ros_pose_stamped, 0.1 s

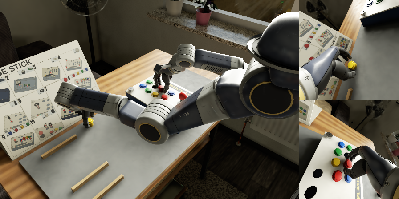R 526 -64 78, 0 0 -100, 96 -28 0, 29, tips 16 26 124, 24 70 125, 7 70 125, -10 43 56, -22 42 51. L 626 260 39, 0 0 -100, -70 71 0, 45, tips 15 -17 125, 24 -77 125, 6 -77 125, -10 -41 66, -21 -39 59. Base. Camera -35 630 715, 53 -58 -62, -73 -68 2
right_pose: {position: {x: 0.5260, y: -0.0636, z: 0.0780}, orientation: {x: 0.800, y: 0.600, z: 0.000, w: 0.001}}
right_gripper: {position: 0.0288}
right_thumb: {thumb_x: 0.0156, thumb_y: 0.0260, thumb_z: 0.1240}
right_index: {index_x: 0.0239, index_y: 0.0695, index_z: 0.1250}
right_middle: {middle_x: 0.0066, middle_y: 0.0700, middle_z: 0.1250}
right_ring: {ring_x: -0.0100, ring_y: 0.0431, ring_z: 0.0559}
right_little: {little_x: -0.0217, little_y: 0.0415, little_z: 0.0512}
left_pose: {position: {x: 0.6255, y: 0.2604, z: 0.0387}, orientation: {x: -0.379, y: 0.925, z: 0.000, w: 0.001}}
left_gripper: {position: 0.0447}
left_thumb: {thumb_x: 0.0148, thumb_y: -0.0169, thumb_z: 0.1245}
left_index: {index_x: 0.0239, index_y: -0.0767, index_z: 0.1251}
left_middle: {middle_x: 0.0065, middle_y: -0.0766, middle_z: 0.1253}
left_ring: {ring_x: -0.0098, ring_y: -0.0405, ring_z: 0.0655}
left_little: {little_x: -0.0212, little_y: -0.0387, little_z: 0.0592}
base: {forward: 0.0000, left: 0.0000, turn_left: 0.000}

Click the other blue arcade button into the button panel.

right_pose: {position: {x: 0.5258, y: -0.0638, z: 0.0798}, orientation: {x: 0.801, y: 0.599, z: 0.000, w: 0.000}}
right_gripper: {position: 0.0330}
right_thumb: {thumb_x: 0.0156, thumb_y: 0.0230, thumb_z: 0.1240}
right_index: {index_x: 0.0239, index_y: 0.0711, index_z: 0.1251}
right_middle: {middle_x: 0.0066, middle_y: 0.0716, middle_z: 0.1251}
right_ring: {ring_x: -0.0103, ring_y: 0.0426, ring_z: 0.0560}
right_little: {little_x: -0.0212, little_y: 0.0411, little_z: 0.0516}
left_pose: {position: {x: 0.6246, y: 0.2597, z: 0.0323}, orientation: {x: -0.380, y: 0.925, z: 0.000, w: 0.000}}
left_gripper: {position: 0.0254}
left_thumb: {thumb_x: 0.0148, thumb_y: -0.0299, thumb_z: 0.1245}
left_index: {index_x: 0.0239, index_y: -0.0647, index_z: 0.1251}
left_middle: {middle_x: 0.0065, middle_y: -0.0646, middle_z: 0.1253}
left_ring: {ring_x: -0.0098, ring_y: -0.0406, ring_z: 0.0648}
left_little: {little_x: -0.0215, little_y: -0.0391, little_z: 0.0590}
base: {forward: -0.0001, left: -0.0001, turn_left: 0.000}
